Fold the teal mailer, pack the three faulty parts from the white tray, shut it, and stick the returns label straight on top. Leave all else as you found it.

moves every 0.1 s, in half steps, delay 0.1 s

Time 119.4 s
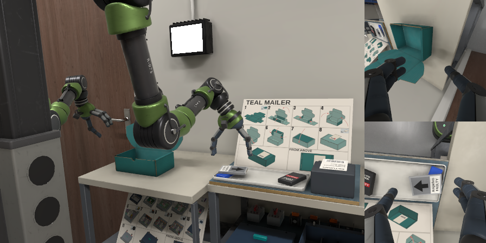C509 R544576529500600500405500532115t500433646i512565647m488565647e484540462 L409561602564577490436560548079t500549645i512453647m488452647e378540519

R510532520
R521564539500502500500
R520578536
R512570521
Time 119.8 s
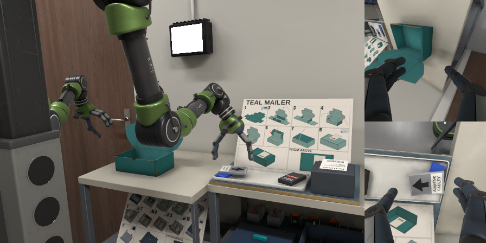C509 R546583533500600499406500533115t500433646i512565647m488565647e486539465 L409561602564577490436560548079t500549645i512453647m488452647e378540519

R503554505
R501540498
R499522496
R499510497
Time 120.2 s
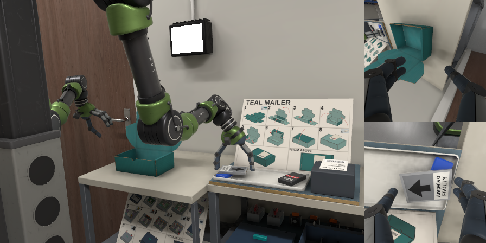C509 R547592535500600499406500533115t500433646i512565647m488565647e487538466 L409561602564577490436560548079t500549645i512453647m488452647e378540519

hold
Rt500504500i500496500m500497500
Ri500495500m500496500
Rt500504500i500496500
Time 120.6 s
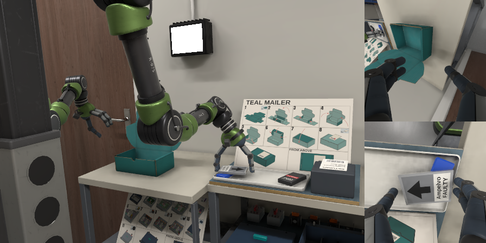C509 R547593535500600500406500533111t500435646i512563647m488564647e487538466 L409561602564577490436560548079t500549645i512453647m488452647e378540519

Rm500499500
Rt500507501i500495501m500496501
Rt500502500i500498500m500499500
Rt500506501i500494501m500496501
Rt500509501i500492501m500493501
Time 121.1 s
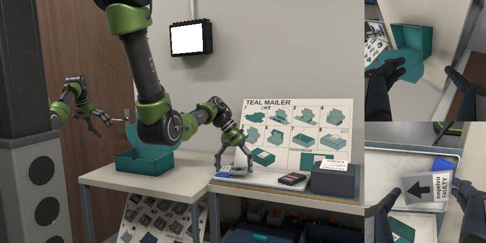C509 R547593535500600500406500533101t500441646i512559647m488560648e487538466 L409561602564577490436560548079t500549645i512453647m488452647e378540519

Rt500514501i500488501m500489501
hold
Rt500514500i500487500m500489500
Ri500486500m500489500
hold
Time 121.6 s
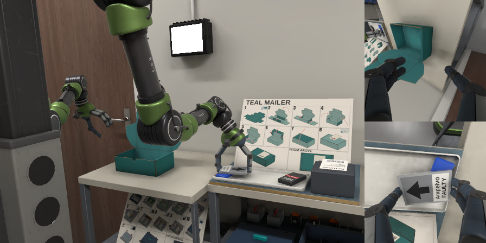C509 R547593535500600500406500533095t500445646i512556647m488557648e487538466 L409561602564577490436560548079t500549645i512453647m488452647e378540519

Ri500487501
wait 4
R499496496
hold
hold
hold
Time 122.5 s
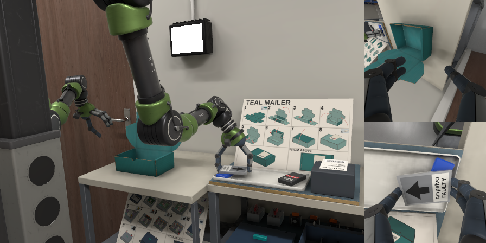C509 R547593535500600500406500533095t500444646i512556647m488557647e486539466 L409561602564577490436560548079t500549645i512453647m488452647e378540519

R498474499
R494450500
R471430511503498499500
R442430523503496499500
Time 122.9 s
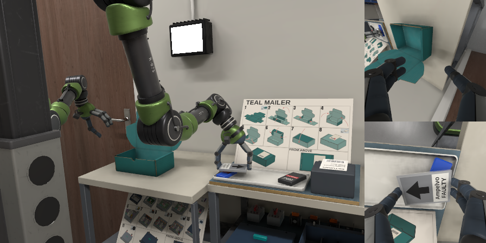C509 R547589535500600500406500533095t500444646i512556647m488557647e486539466 L409561602564577490436560548079t500549645i512453647m488452647e378540519

R413440534504494499500
R394456538504494499500
R384474543504494499500
R381486547504494501500
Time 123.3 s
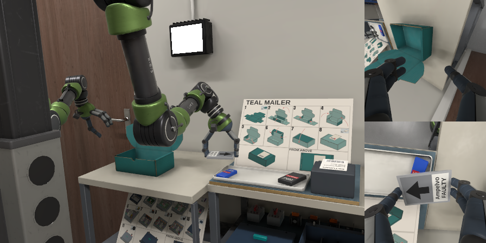C509 R533579540501600502405500530095t500444646i512556647m488557647e483539466 L409561602564577490436560548079t500549645i512453647m488452647e378540519

R378494548504494501500
R378496548504494501500
R378498548504494499500
R380498548504494499500
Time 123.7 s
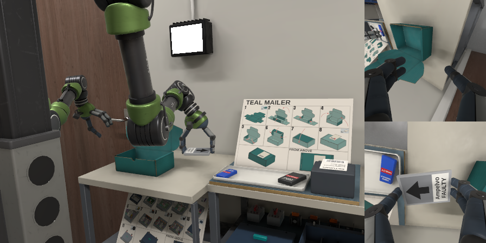C509 R512577549501600504404500527095t500444646i512556647m488557647e478539468 L409561602564577490436560548079t500549645i512453647m488452647e378540519

R381498553504494499500
R385498559504496501500
R388498564504496501500
R390500569504496501500
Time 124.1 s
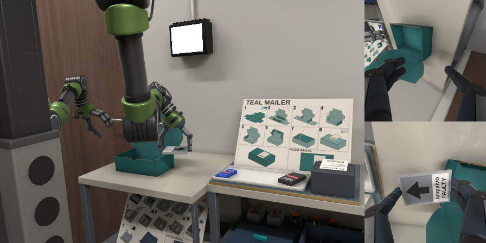C509 R490577559502600507403501524095t500444646i512556647m488557647e472537474 L409561602564577490436560548079t500549645i512453647m488452647e378540519

R392502569504496501500
R392502571504496501500
R394500572504496501500
R399500567504496501500
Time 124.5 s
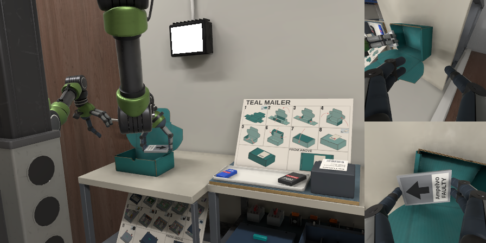C509 R470578572502600509402500521095t500444646i512556647m488557647e465532486 L409561602564577490436560548079t500549645i512453647m488452647e378540519

R430498544
R466498518
hold
hold
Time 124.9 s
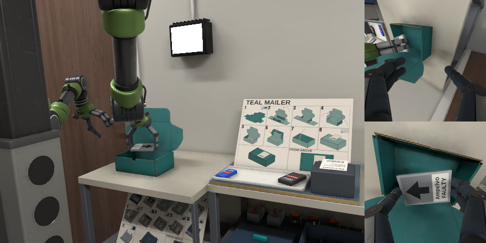C509 R456578582502599510402500520095t500444646i512556647m488557647e459525496 L408561602564576490436560548079t500549645i512453647m488452647e378540519

hold
hold
hold
R502526501496504501500
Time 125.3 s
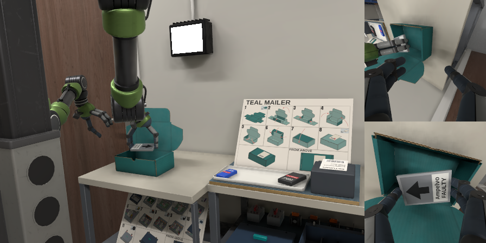C509 R456578582502599510402499520095t500444646i512556647m488557647e459525495 L409561602564577490436560548079t500549645i512453647m488452647e378540519

R504556501491510501500
R505578504489514503500
R503580503488516504500
R504568501491514503500
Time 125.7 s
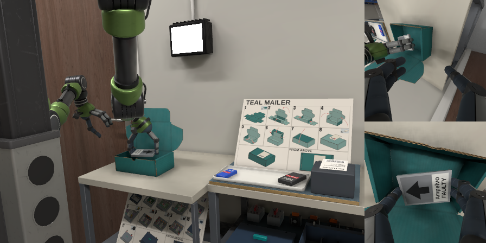C509 R457586582501600506403500524095t500444646i512556647m488557647e459522500 L408561602564576490436560548079t500549645i512453647m488452647e378540519

R503554499493510502500
R503540497
R501528496t500511501i500491501m500492501
R501514496t500504500i500497500m500497500
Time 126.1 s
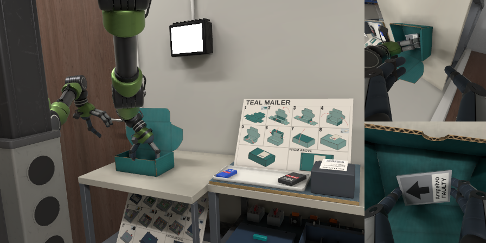C509 R457598583500600500405500531095t500444646i512556647m488557647e458515508 L408561602564576490436560548079t500549645i512453647m488452647e378540519

Rt500499500i500501500m500501500
R501498498500500500500t500498500i500502500m500502500
Rt500497500i500503500m500503500
Rt500496500i500504500m500504500
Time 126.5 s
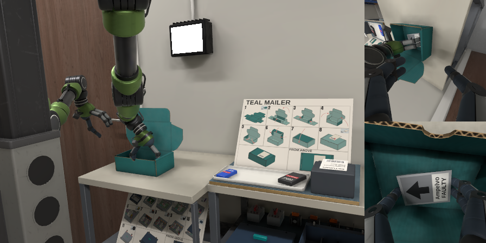C509 R457600583500600500405500531098t500442646i512558647m488558647e458514509 L408561602564576490436560548079t500549645i512453647m488452647e378540519

R499498496t500494500i500505500m500505500
Rm500503500
Rt500496500i500503500m500502500
hold
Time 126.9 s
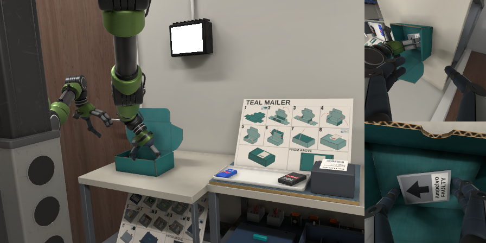C509 R457600583500600500405500531109t500437646i512563647m488563647e458513509 L408561602564576490436560548079t500549645i512453647m488452647e378540519

hold
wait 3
R501492496
R501464496502496501500
R500432494506492500500
